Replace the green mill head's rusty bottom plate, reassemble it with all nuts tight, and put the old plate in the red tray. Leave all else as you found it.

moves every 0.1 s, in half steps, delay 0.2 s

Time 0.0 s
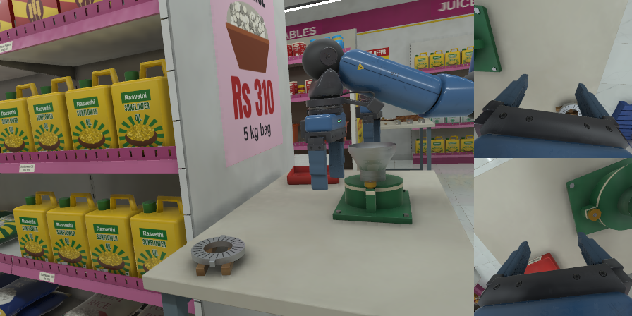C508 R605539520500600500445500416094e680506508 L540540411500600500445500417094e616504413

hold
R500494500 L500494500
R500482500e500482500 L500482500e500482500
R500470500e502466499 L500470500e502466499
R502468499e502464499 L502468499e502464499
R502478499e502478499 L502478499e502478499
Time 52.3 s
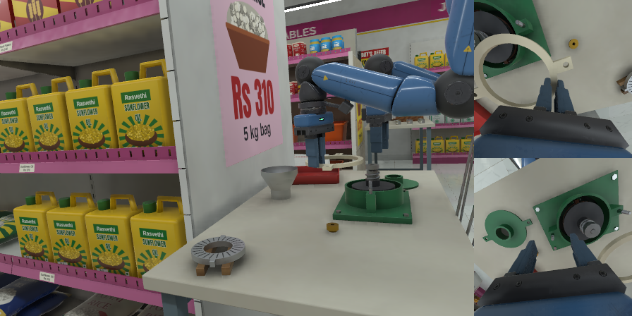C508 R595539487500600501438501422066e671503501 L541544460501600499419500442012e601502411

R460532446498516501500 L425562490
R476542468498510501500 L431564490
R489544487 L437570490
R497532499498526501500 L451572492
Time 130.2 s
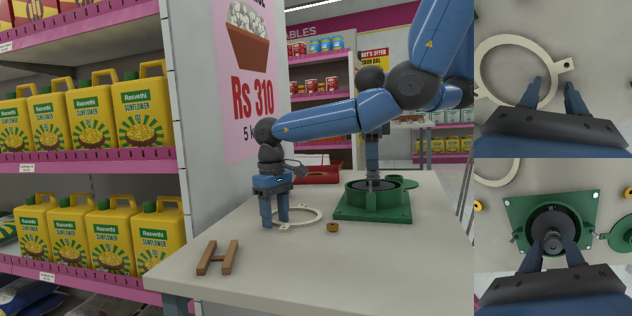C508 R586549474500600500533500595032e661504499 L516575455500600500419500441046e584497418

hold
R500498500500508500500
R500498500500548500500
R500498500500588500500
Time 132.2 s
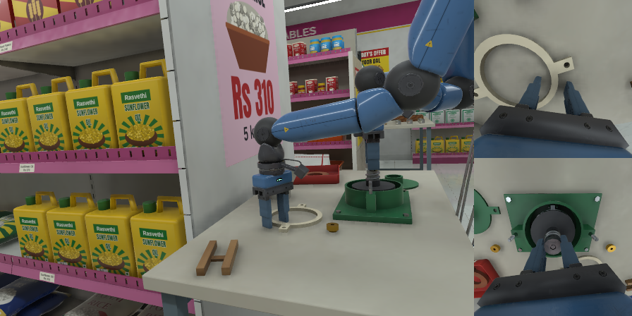C508 R586549474500600500455500411031e661504499 L516575455500600500419500441046e584497418

R498498501500608500500
R498498501500610500500
R498498501500610500500
R498498501500610500500
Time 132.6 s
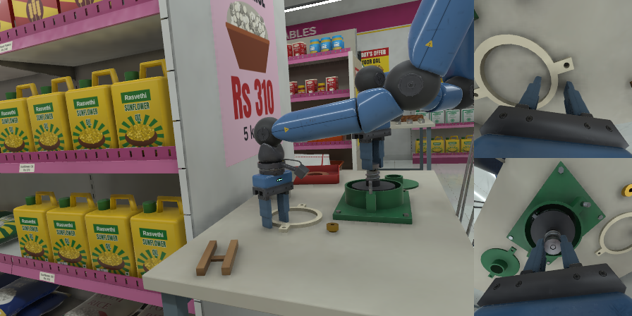C508 R586549474500600500404500474031e661504499 L516575455500600500419500441046e584497418

R498498501500610500500
R498498501500610500500
R500498500500610500500
R500498500500602500500
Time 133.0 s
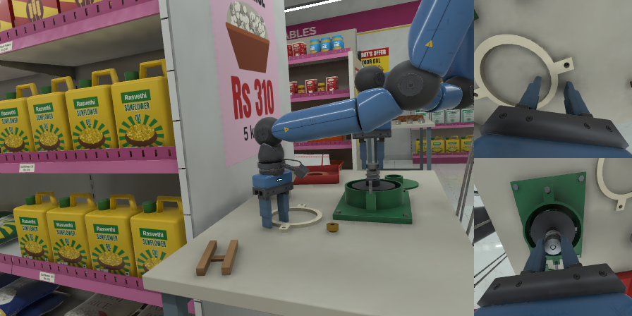C508 R586549474500600500416500554031e661504499 L516575455500600500419500441046e584497418

R500498500500562500500
R500498500500522500500
hold
hold
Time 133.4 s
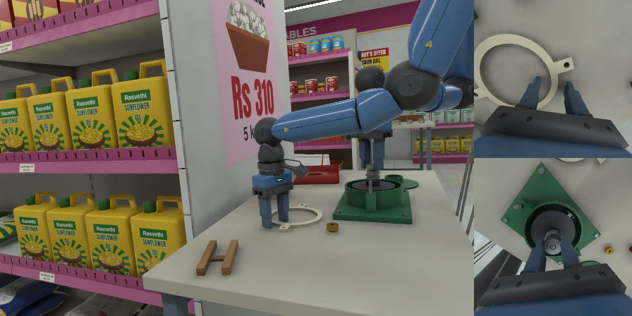C508 R586549474500600500451500587031e661504499 L516575455500600500419500441046e584497418

hold
hold
R500498500500500500512
hold
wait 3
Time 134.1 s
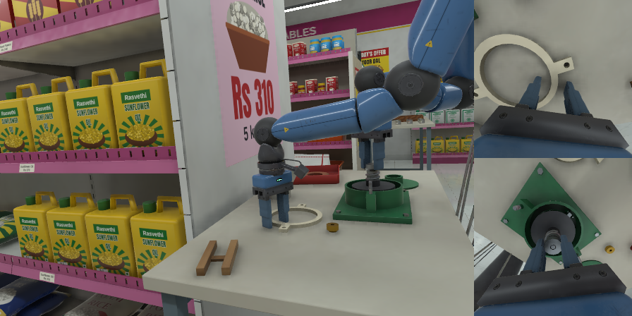C508 R586549474500600500452500588043e661503499 L516575455500600500419500441046e584497418

hold
R500500500500474500500
R500500500500430500500
R500500500500400500500
R500500500500392500500
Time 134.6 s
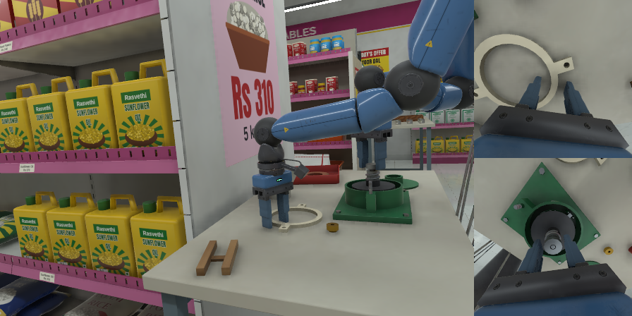C508 R586549474500600500431500573043e661504499 L516575455500600500419500441046e584497418

R502500499500392500500
R502500499500392500500
R500500500500390500500
R500498500500390500500
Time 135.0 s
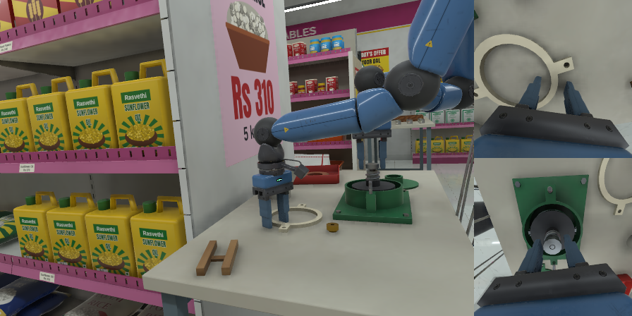C508 R586549474500600500400500509043e661504499 L516575455500600500419500441046e584497418

R500498500500390500500
R500500500500390500500
R500500500500390500500
R500500500500392500500
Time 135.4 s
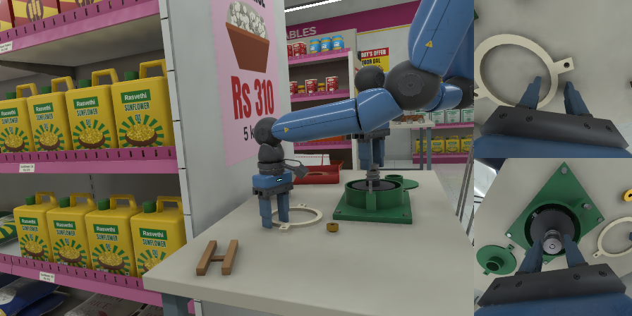C508 R586549474500600500427500432043e661504499 L516575455500600500419500441046e584497418

R500500500500392500500
R500500500502390499500
R502498499502390499500
R502498499500392500500
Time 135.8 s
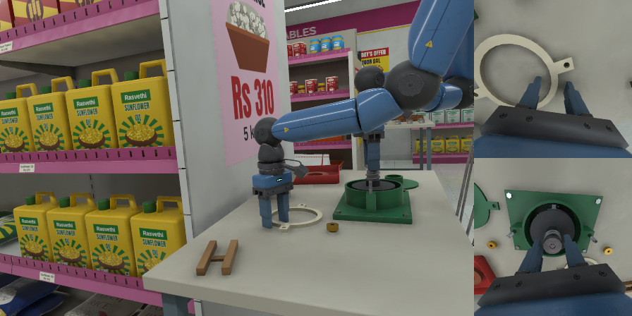C508 R586549474500600500502500400043e660504499 L516575455500600500419500441046e584497418

R500500500500392500500
R500500500500390500500
R500500500500390500500
R501500502500390500500
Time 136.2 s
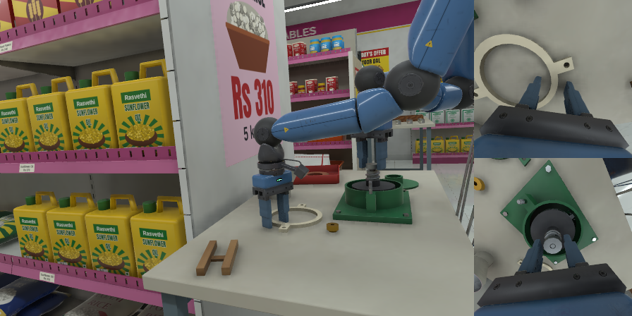C508 R586549474500600500582500442043e661504499 L516575455500600500419500441046e584497418

R501500502500392500500
R500498500500392500500
R500498500500390500500
R500500500500390500500
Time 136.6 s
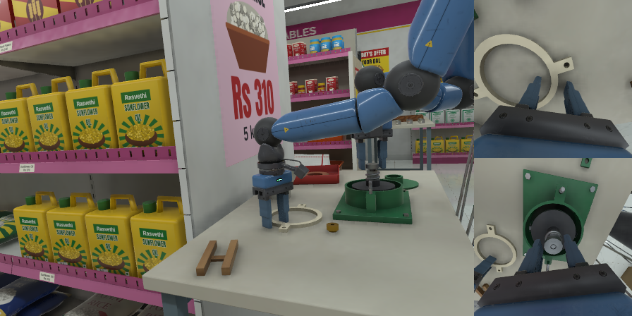C508 R586549474500600500599500512043e661504499 L516575455500600500419500441046e584497418

R502500499500392500500
R502500499500390500500
R500500500500414500500
R500500500500460500500
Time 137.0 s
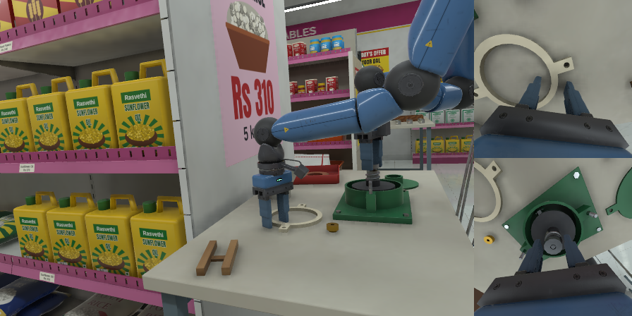C508 R586549474500600500558500582043e661504499 L516575455500600500419500441046e584497418

hold
hold
R500498500500500500477
hold
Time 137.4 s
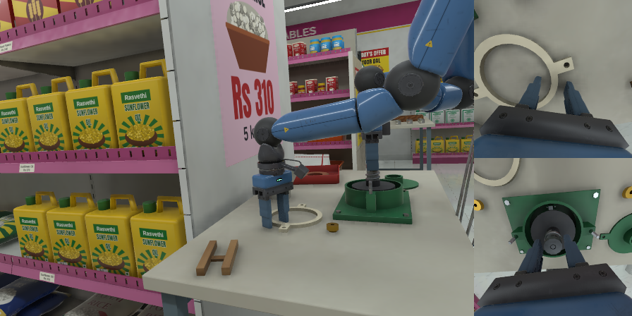C508 R586549474500600500532500595043e661504499 L516575455500600500419500441046e584497418

hold
hold
hold
hold
R500500500500508500500
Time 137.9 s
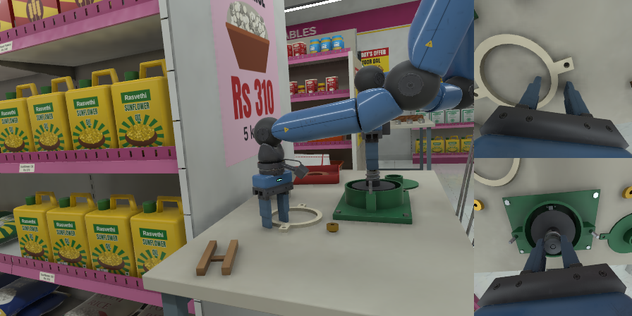C508 R586549474500600500532500595031e661504499 L516575455500600500419500441046e584497418

R500500500500548500500
R500500500500588500500
R500500500500606500500
R500500500500610500500
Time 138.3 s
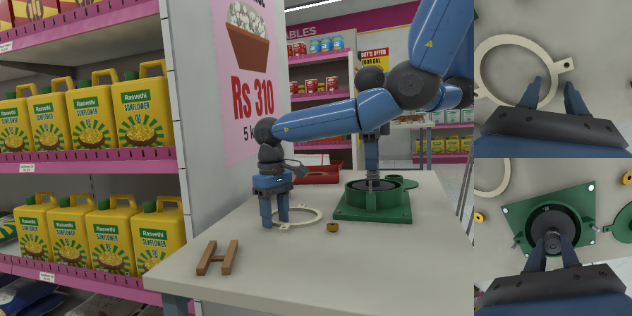C508 R586549474500600500563500578031e661504499 L516575455500600500419500441046e584497418

R500500500500608500500
R500500500500608500500
R500500500500610500500
R500500500500610500500
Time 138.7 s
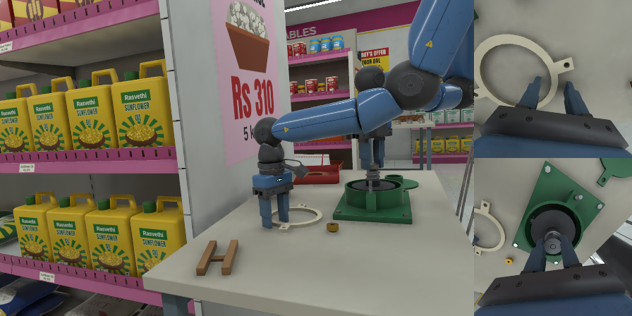C508 R586549474500600500600500506031e661504499 L516575455500600500419500441046e584497418

R500500500500610500500
R500500500500610500500
R500500500500610500500
R500500500500608500500
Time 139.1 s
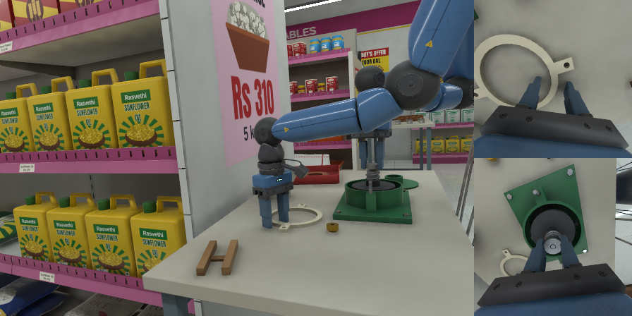C508 R586549474500600500571500429031e661504499 L516575455500600500419500441046e584497418

R500500500500608500500
R500500500500610500500
R500500500500610500500
R500500500500610500500
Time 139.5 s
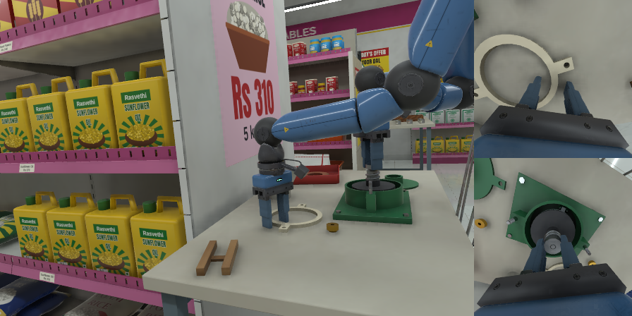C508 R586549474500600500485500401031e661504499 L516575455500600500419500441046e584497418

R500500500500608500500
R500500500500608500500
R500500500500610500500
R500500500500610500500
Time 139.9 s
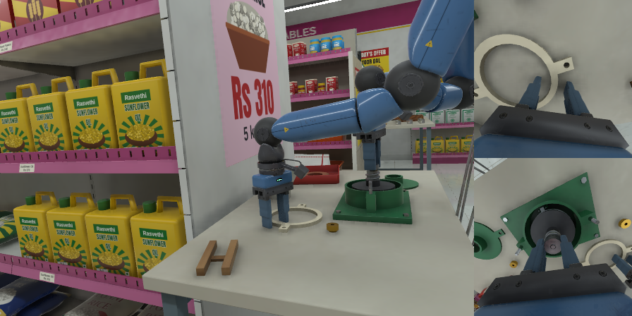C508 R586549474500600500423500436031e661504499 L516575455500600500419500441046e584497418

R500500500500610500500
R500500500500610500500
R500500500500610500500
R500500500500610500500
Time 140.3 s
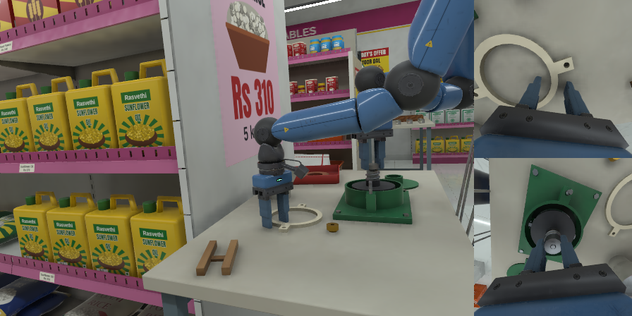C508 R586549474500600500403500526031e661504499 L516575455500600500419500441046e584497418

R500500500500608500500
R500500500500602500500
R500500500500564500500
hold
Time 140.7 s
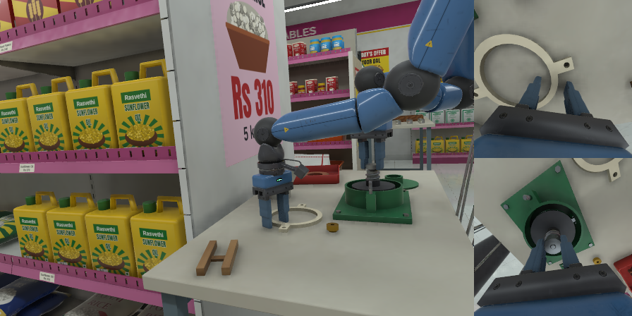C508 R586549474500600500443500582031e661504499 L516575455500600500419500441046e584497418

hold
R500500500500500500500
R500500500500500500512
hold
hold
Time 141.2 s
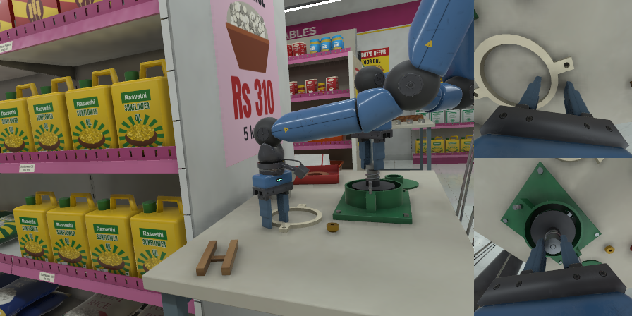C508 R586549474500600500451500587031e661504499 L516575455500600500419500441046e584497418

hold
R500500500500492500500
R500500500500454500500
R500500500500412500500
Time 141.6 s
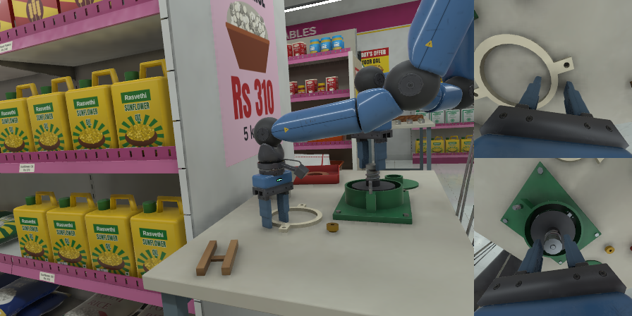C508 R586549474500600500449500586043e661504499 L516575455500600500419500441046e584497418

R500498500500394500500
R500498500500392500500
R500500500500392500500
R502500499500390500500
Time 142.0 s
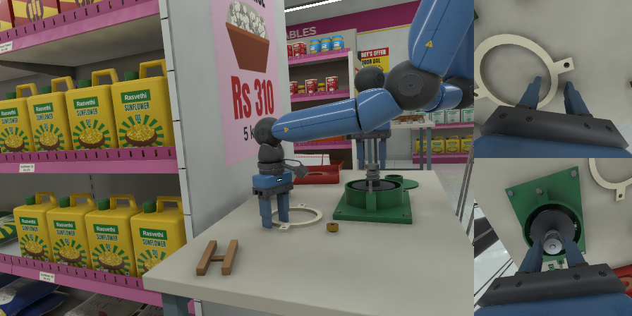C508 R586549474500600500404500529043e661504499 L516575455500600500419500441046e584497418

R502500499500390500500
R500500500500390500500
R500500500500392500500
R500498500500392500500
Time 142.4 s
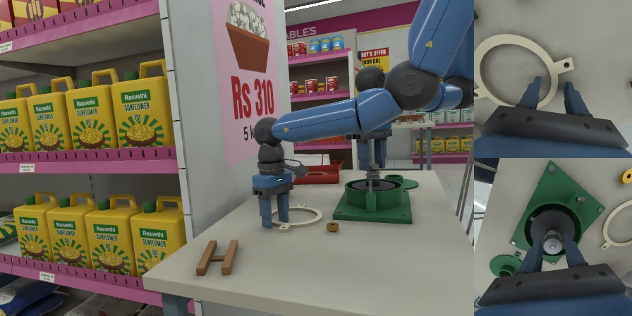C508 R586549474500600500420500440043e661504499 L516575455500600500419500441046e584497418

R500498500500390500500
R500500500500390500500
R500500500502392499500
R502500499502390499500
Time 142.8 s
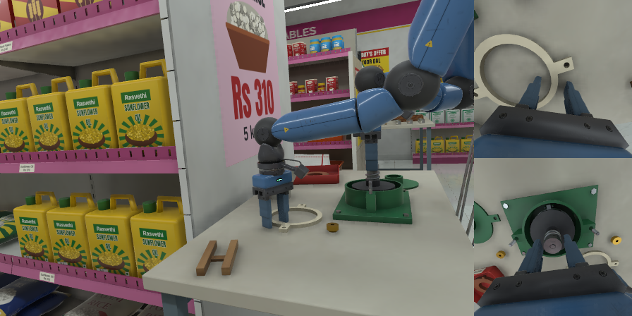C508 R586549474500600500481500402043e661504499 L516575455500600500419500441046e584497418

R500500500500390500500
R500500500500390500500
R500498500500390500500
R500498500500392500500
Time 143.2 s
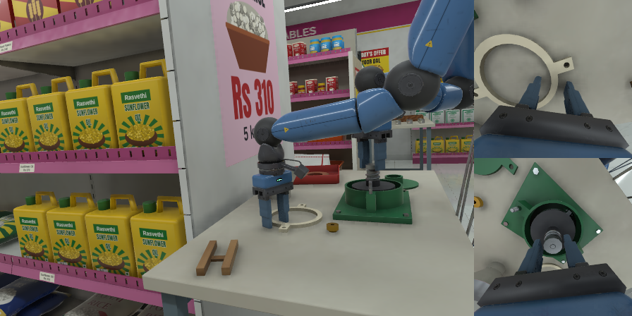C508 R586549474500600500560500420043e661504499 L516575455500600500419500441046e584497418

R500500500500392500500
R500500500502390499500
R500500500502390499500
R502500499500392500500
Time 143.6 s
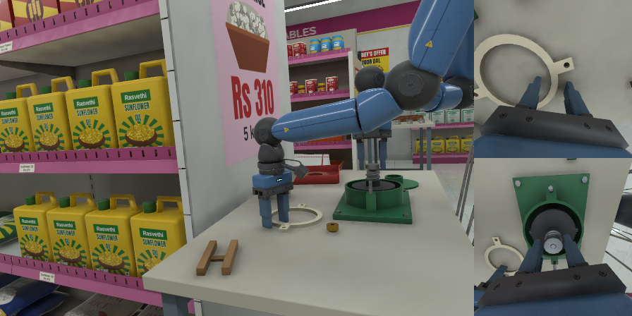C508 R586549474500600500600500491043e661504499 L516575455500600500419500441046e584497418

R502500499500392500500
R500498500500390500500
R500498500500390500500
R500500500500398500500
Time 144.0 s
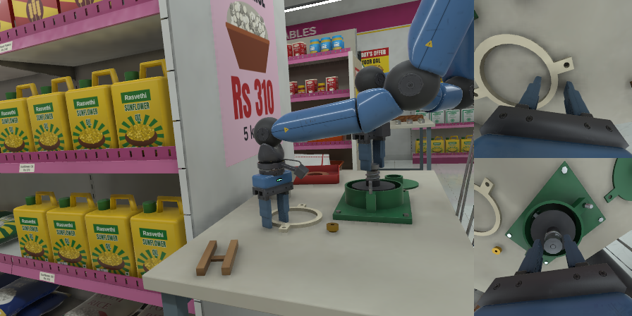C508 R586549474500600500573500568043e661504499 L516575455500600500419500441046e584497418

R500500500500438500500
R500500500500478500500
hold
hold
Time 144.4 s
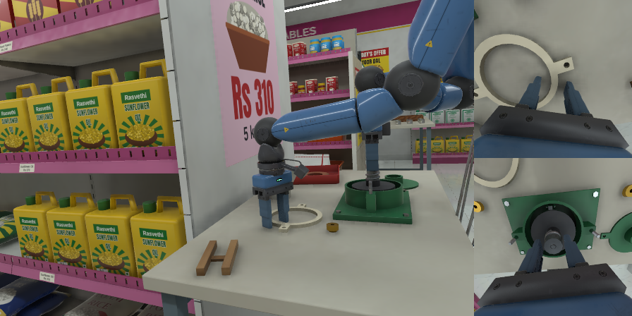C508 R586549474500600500532500595043e661504499 L516575455500600500419500441046e584497418

R500500500500502500474
hold
hold
hold
hold
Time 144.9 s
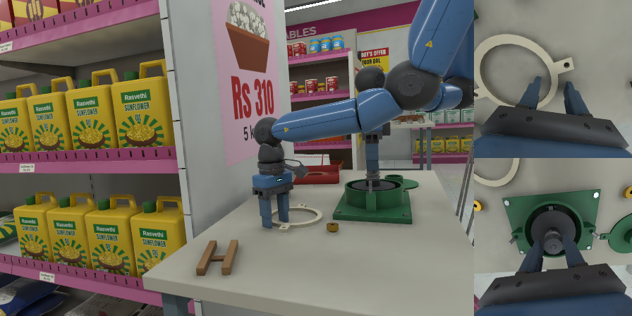C508 R586549474500600500533500594031e661504499 L516575455500600500419500441046e584497418

hold
R500498500500508500500
R500498500500544500500
R500498500500584500500
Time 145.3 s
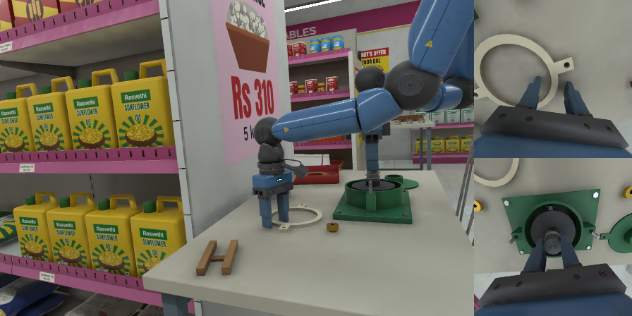C508 R586549474500600500535500594031e661504499 L516575455500600500419500441046e584497418

R500498500500602500500
R500498500500606500500
R500498500500606500500
R500498500500606500500
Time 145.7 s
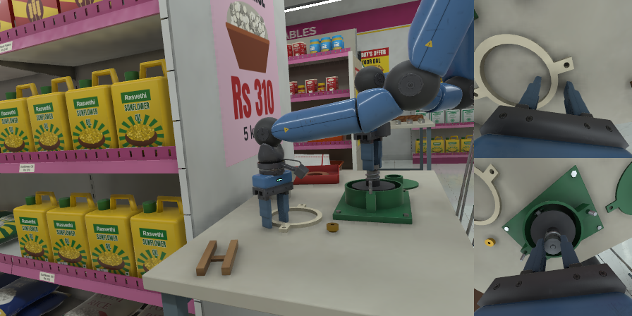C508 R586549474500600500588500548031e661504499 L516575455500600500419500441046e584497418

R500498500500606500500
R500498500500606500500
R500498500501606502500
R500498500501606502500
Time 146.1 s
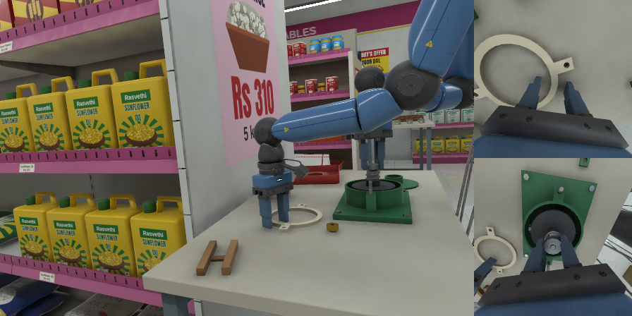C508 R586549474500600500595500469031e661504499 L516575455500600500419500441046e584497418

R500498500501606502500
R500498500501606502500
R500498500501606502500
R500498500500606500500
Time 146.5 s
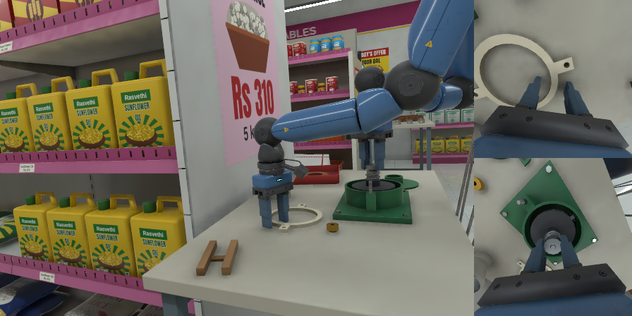C508 R586549474500600500543500410031e661504499 L516575455500600500419500441046e584497418

R500498500500606500500
R500498500500606500500
R500498500500606500500
R500498500500606500500
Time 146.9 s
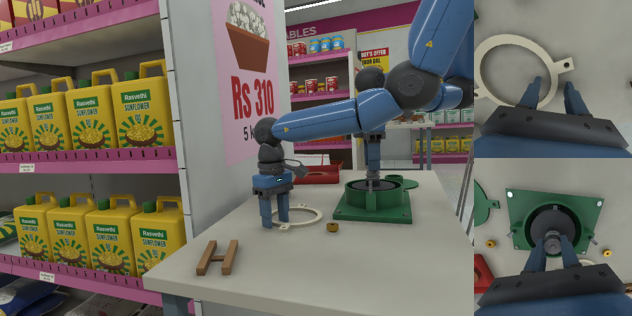C508 R586549474500600500464500407031e661504500 L516575455500600500419500441046e584497418

R500498500500608500500
R500498500500612500500
R500500500500612500500
R500500500500604500500
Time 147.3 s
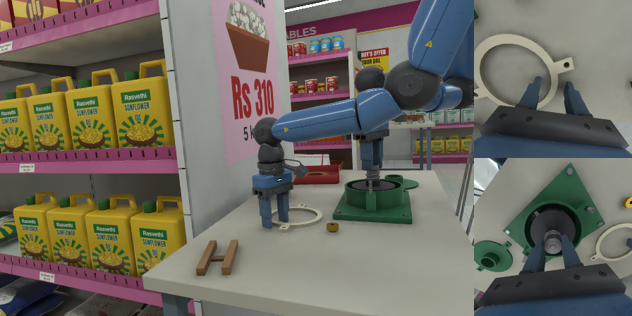C508 R586549474500600500408500460034e661503499 L516575455500600500419500441046e584497418

R500500500500564500500
R500500500500524500500
hold
hold
